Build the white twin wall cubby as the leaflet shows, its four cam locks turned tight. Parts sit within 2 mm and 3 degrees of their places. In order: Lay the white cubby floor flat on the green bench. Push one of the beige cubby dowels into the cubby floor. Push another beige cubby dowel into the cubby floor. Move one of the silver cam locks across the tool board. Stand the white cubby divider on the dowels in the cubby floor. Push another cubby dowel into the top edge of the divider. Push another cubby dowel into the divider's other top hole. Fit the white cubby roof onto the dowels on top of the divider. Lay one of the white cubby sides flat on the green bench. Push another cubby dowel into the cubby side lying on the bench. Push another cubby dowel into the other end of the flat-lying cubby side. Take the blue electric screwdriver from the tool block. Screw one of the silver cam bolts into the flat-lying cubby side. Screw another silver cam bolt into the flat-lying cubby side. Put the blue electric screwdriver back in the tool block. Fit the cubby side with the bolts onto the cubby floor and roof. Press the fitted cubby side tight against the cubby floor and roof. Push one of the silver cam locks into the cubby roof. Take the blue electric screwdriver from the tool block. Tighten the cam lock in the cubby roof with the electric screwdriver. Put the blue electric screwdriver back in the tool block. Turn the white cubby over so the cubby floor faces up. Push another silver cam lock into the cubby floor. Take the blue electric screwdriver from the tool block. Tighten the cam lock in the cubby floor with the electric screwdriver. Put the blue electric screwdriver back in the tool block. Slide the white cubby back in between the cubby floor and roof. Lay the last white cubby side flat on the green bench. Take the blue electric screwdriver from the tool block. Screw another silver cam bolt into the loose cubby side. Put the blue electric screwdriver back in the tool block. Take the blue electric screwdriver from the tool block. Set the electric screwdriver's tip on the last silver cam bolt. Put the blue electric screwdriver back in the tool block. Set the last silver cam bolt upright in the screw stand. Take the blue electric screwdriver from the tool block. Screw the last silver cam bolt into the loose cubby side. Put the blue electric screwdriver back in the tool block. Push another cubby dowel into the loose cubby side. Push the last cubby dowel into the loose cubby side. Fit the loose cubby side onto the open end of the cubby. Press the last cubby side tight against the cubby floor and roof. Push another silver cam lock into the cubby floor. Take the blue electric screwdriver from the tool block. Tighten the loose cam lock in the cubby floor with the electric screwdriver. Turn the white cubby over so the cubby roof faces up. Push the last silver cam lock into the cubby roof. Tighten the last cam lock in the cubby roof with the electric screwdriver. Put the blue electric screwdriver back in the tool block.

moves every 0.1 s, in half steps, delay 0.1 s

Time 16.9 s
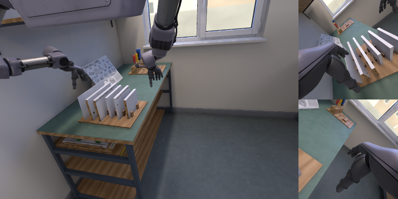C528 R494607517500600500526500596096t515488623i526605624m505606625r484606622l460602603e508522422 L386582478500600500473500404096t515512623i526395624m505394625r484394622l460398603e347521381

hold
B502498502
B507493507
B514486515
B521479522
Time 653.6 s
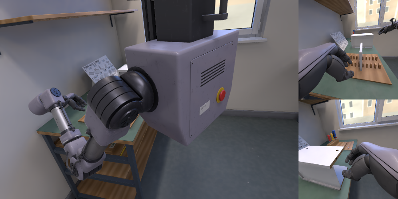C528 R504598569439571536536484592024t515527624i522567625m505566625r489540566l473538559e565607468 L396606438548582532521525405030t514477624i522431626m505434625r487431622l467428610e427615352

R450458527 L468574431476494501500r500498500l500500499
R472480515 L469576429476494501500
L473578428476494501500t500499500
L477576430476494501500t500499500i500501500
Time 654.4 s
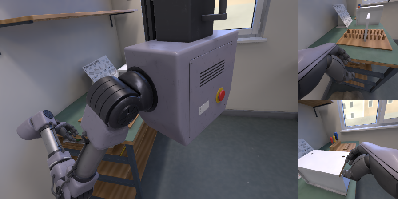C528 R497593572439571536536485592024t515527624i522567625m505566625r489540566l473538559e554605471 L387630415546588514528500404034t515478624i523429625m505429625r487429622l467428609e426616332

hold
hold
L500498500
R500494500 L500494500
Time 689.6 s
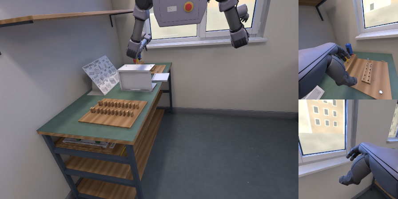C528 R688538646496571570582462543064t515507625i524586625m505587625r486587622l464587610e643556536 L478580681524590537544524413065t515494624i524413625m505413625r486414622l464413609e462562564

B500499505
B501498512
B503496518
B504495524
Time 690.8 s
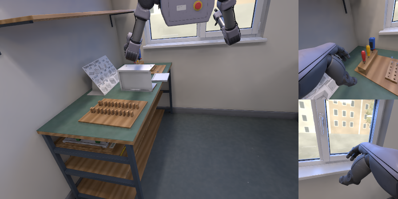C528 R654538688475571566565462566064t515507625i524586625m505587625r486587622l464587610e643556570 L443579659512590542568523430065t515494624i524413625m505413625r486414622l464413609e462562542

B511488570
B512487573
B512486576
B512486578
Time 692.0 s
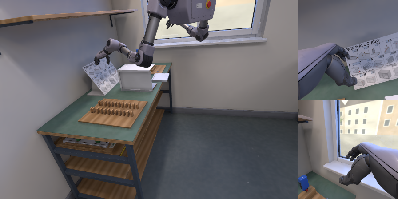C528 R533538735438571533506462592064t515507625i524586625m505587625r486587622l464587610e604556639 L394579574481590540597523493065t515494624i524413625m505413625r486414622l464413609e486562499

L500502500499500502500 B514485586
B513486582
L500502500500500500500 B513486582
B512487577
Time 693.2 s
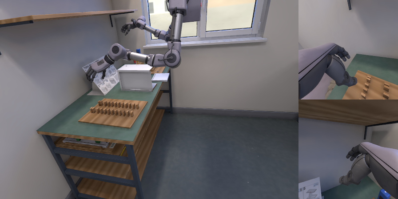C528 R424538700431571489449462577064t515507625i524586625m505587625r486587622l464587610e537556665 L409580488461590521582524552065t515494624i524413625m505413625r486414622l464413609e527562482

B506493540
B505494533
B504495528
B504496523
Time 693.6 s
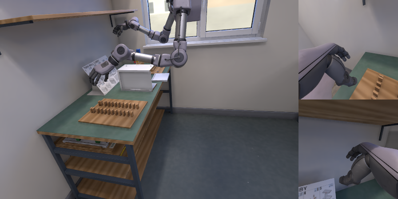C528 R409538688432571482441462572064t515507625i524586625m505587625r486587622l464587610e526556665 L416580475459590517576524560065t515494624i524413625m505413625r486414622l464413609e535562482

B503497516
B501498510
hold
hold
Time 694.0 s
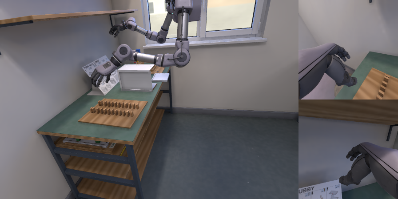C528 R405538684433571480439462570064t515507625i524586625m505587625r486587622l464587610e522556665 L419580471458590515574524563065t515494624i524413625m505413625r486414622l464413609e537562482

hold
hold
hold
hold
R500510500e500510500 L500510500e500510500
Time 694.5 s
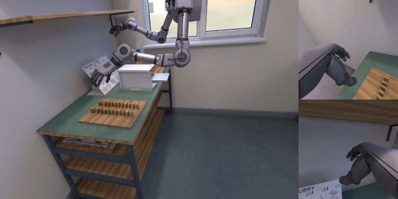C528 R405538684433571480439462570064t515507625i524586625m505587625r486587622l464587610e522556665 L419580471458590515574524563065t515494624i524413625m505413625r486414622l464413609e537562482

R500524500e500524500 L500524500e500524500
R500542500e501538498 L500542500e502538501
R500550500e503544497 L500550500e501542503
R500550500e503544497 L500550500e501544503
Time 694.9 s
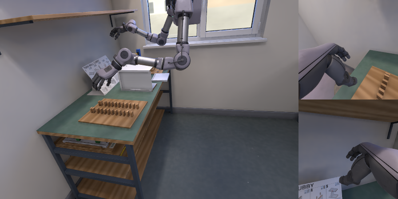C528 R405547684433571480439462570064t515507625i524586625m505587625r486587622l464587610e523563665 L419588471458590515574524563065t515494624i524413625m505413625r486414622l464413609e537569483

R500544500e500542500 L500544500e502542501
R500542500e500542500 L500542500e500542500
R500538500e500542500 L500540500e500542500
R500532500e497540503 L500534500e499540497
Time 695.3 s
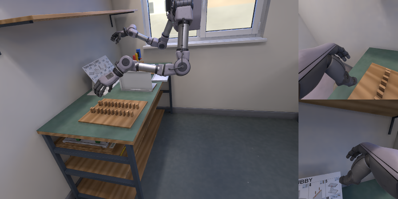C528 R405556684433571480439462570064t515507625i524586625m505587625r486587622l464587610e523572665 L419597471458590515574524563065t515494624i524413625m505413625r486414622l464413609e537578483

R500520500e495532502 L500520500e498532495
hold
hold
hold
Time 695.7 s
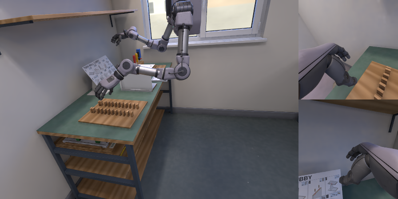C528 R405558684433571480439462570064t515507625i524586625m505587625r486587622l464587610e522576665 L419599471458590515574524563065t515494624i524413625m505413625r486414622l464413609e537582482

hold
hold
R519510527498512490500
R535520556494524482500
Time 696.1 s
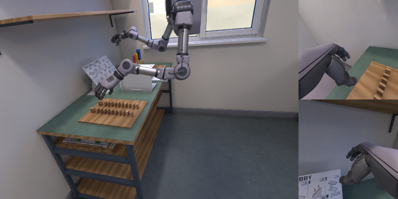C528 R406559686434573481440464572064t515507625i524586625m505587625r486587622l464587610e523576666 L419599471458590515574524563065t515494624i524413625m505413625r486414622l464413609e537582482

R545524570493528480500
R543524568494528478500
R543524568494528478500
R542524565494528478500
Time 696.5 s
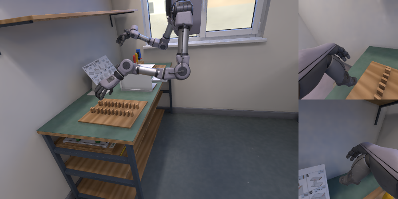C528 R416565701443582490452477585064t515507625i524586625m505587625r486587622l464587610e527572675 L419600471458590515574524563065t515494624i524413625m505413625r486414622l464413609e537582482

R543524568494528478500
R543524568494528478500
R545526570494530478500
R542524567494530478500
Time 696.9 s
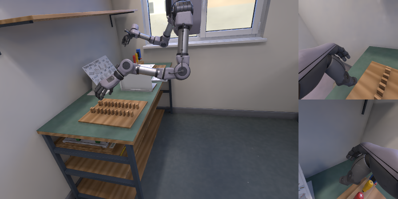C528 R426570716455589497468487594064t515507625i524586625m505587625r486587622l464587610e529567682 L419600471458590515574524563065t515494624i524413625m505413625r486414622l464413609e537582482

R542524567494528478500
R543524570494528478500
R543524570494528478500
R542524567494528478500
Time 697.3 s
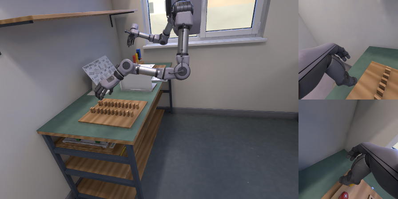C528 R435576731470595500487496599064t515507625i524586625m505587625r486587622l464587610e527562687 L419600471458590515574524563065t515494624i524413625m505413625r486414622l464413609e537582482

R543526568494530478500
R541524569496528479500
R541524569496528479500
R542524567494528478500
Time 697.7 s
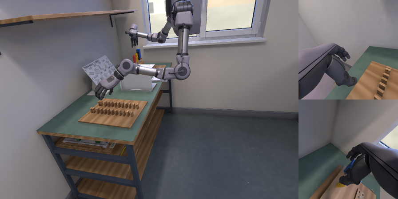C528 R445581746485599501508501600064t515507625i524586625m505587625r486587622l464587610e522558689 L419600471458590515574524563065t515494624i524413625m505413625r486414622l464413609e537582482

R539524564493526480500
R532520554496522483500
R523514538499516487500
R511510520499508493500
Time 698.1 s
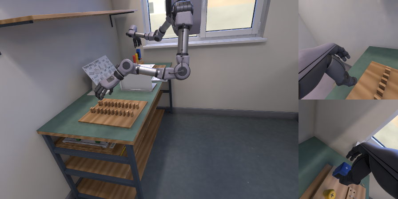C528 R452585757498600498525503597064t515507625i524586625m505587625r486587622l464587610e514553688 L419600471458590515574524563065t515494624i524413625m505413625r486414622l464413609e537582482

R505504509
hold
R500500500503500499500
hold
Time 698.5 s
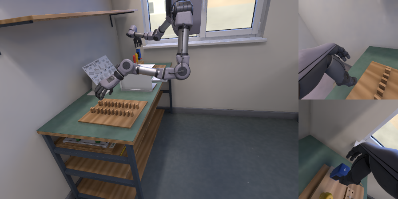C528 R453586758499600498526502596064t515507625i524586625m505587625r486587622l464587610e513553688 L419600471458590515574524563065t515494624i524413625m505413625r486414622l464413609e537582482

hold
hold
R500520500
R498542499
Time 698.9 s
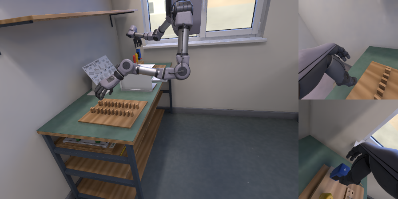C528 R453587759499600498526502597064t515507625i524586625m505587625r486587622l464587610e513553688 L419600471458590515574524563065t515494624i524413625m505413625r486414622l464413609e537582482

R498554499
R498552499
R500550500
R500550500
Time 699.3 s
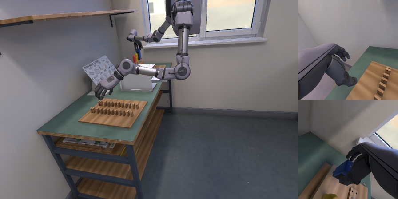C528 R452599758499600498526502597064t515507625i524586625m505587625r486587622l464587610e512555685 L419600471458590515574524563065t515494624i524413625m505413625r486414622l464413609e537582482

R500552500
R498546499
R498528499
R500510500500500500500
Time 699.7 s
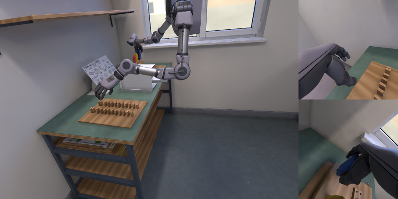C528 R452608758499600498526502597064t515507625i524586625m505587625r486587622l464587610e510556683 L419600471458590515574524563065t515494624i524413625m505413625r486414622l464413609e537582482

hold
hold
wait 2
Rt500503500i500496500m500496500r500496500l500498500
Rt500506500i500495500m500495500r501493500l501495500
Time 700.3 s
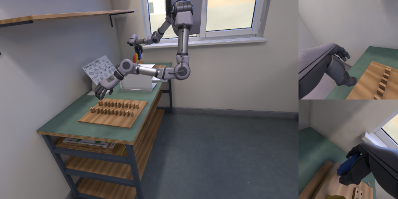C528 R452608758499600498526502597064t515507625i524586625m505586625r486586622l464586610e510556683 L419600471458590515574524563065t515494624i524413625m505413625r486414622l464413609e537582482

Rt500509500m500495500r500495500l502492499
Rt500504500i500495500m500495500r500495500l501495499
Rt500503500i500495500m500495500r500495500
Rt500499500i500499500m500499500l499503499
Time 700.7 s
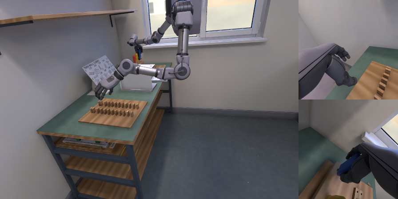C528 R452608758499600498526502597050t515514625i523579625m505579625r486579622l466577610e510556683 L419600471458590515574524563065t515494624i524413625m505413625r486414622l464413609e537582482

Rt500511498i500495499m500498499r500498500l500500499
Rt500500499i500499500m500498500l500501500
Rt500502500m500499500l500498500
Rt500498501m500499501
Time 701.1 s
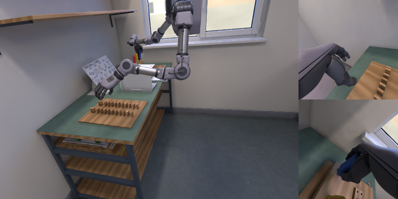C528 R452608758499600498526502597045t515517624i523577625m505577625r487577622l465578610e510556683 L419600471458590515574524563065t515494624i524413625m505413625r486414622l464413609e537582482

Rt500499500i500497500m500498500r500496500l501496500
R500498500t500499500i500495500m500495500r500495500l501496500
R500496500m500494500r500495500l501496500
R500496500i500495500m500495500r500495500l501496500
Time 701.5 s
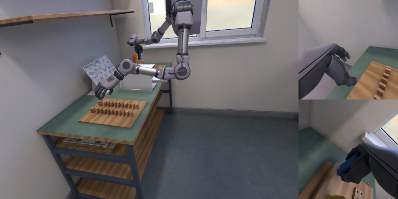C528 R452608758499600498526502597042t515516624i523573625m505573625r487573622l466574610e510556683 L419600471458590515574524563065t515494624i524413625m505413625r486414622l464413609e537582482

R500496500i500495500m500495500r500495500l501496500
R500496500i500495500m500494500r500495500l501496500
R500496500i500499500m500494500r500495500l501495500
R498494499t500509499i500497499m500498499r500495500l501494500
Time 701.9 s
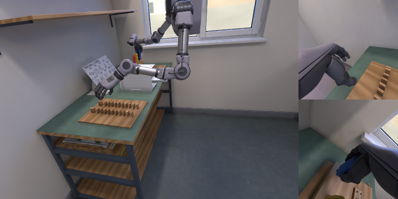C528 R453607758500600498526502596040t515514624i522569626m505568626r487568622l467569610e511556683 L419600471458590515574524563065t515494624i524413625m505413625r486414622l464413609e537582482

R497494501t501526495i499490497m500496498
Rt503540488i499482494m500492496r500495499
R499496502t503543485i498479493m500489495r501493498
Ri498477492m500487495
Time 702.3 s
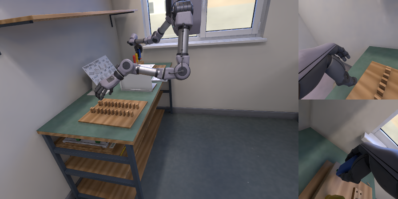C528 R452607758500600498526502597036t515518624i522569625m505569625r487568623l468564610e510556683 L419600471458590515574524563065t515494624i524413625m505413625r486414622l464413609e537582482

Rr501492497l500498500
hold
hold
hold
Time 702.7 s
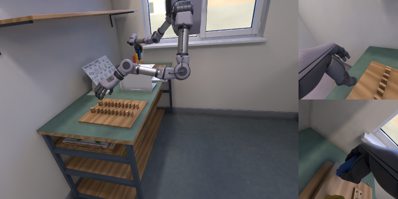C528 R452607758499600498526502596036t515518624i522569625m505569625r487567622l469563609e510556683 L419600471458590515574524563065t515494624i524413625m505413625r486414622l464413609e537582482

hold
R500476500
R500454500
R499446502
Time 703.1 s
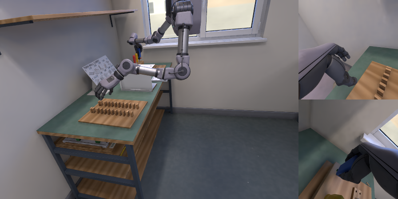C528 R452602758499600498526502596036t515518624i522569625m505569625r487567622l469563609e512556684 L419600471458590515574524563065t515494624i524413625m505413625r486414622l464413609e537582482

R499446502
R499444502
R499446502
R502450501
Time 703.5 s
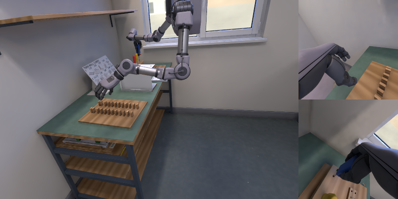C528 R452591758499600498526502596036t515518624i522569625m505569625r487567622l469563609e512554687 L419600471458590515574524563065t515494624i524413625m505413625r486414622l464413609e537582482

R500458500
R500470500
R499482502
hold
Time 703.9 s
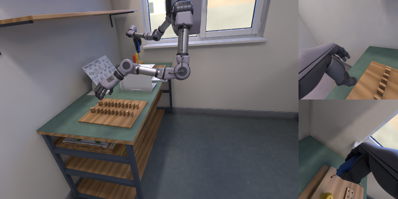C528 R452584758499600498526502596036t515518624i522569625m505569625r487567622l469563609e512552688 L419600471458590515574524563065t515494624i524413625m505413625r486414622l464413609e537582482

hold
R500498500
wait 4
R494460498
R488428493501496503500
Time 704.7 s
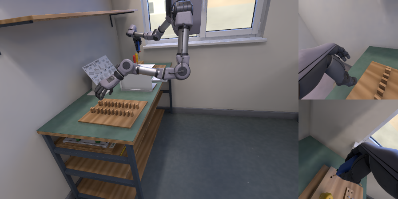C528 R453584758500600498526502596036t515518624i522569625m505569625r487567622l469563609e512551689 L419600471458590515574524563065t515494624i524413625m505413625r486414622l464413609e537582482

R473432482504486506500
R459466468505478509500
R447488456505474513500
R439494453507472516500
